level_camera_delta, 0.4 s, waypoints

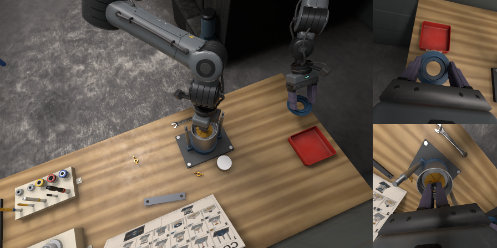R 17 633 286, 0 100 0, 35 0 94, 12. L 395 693 396, 21 77 -61, -95 0 -33, 67. Base. Camera 821, -6 90 42, 100 7 0

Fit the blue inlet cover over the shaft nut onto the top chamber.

R501499500500600500488 L500501500500499500490 B500500500
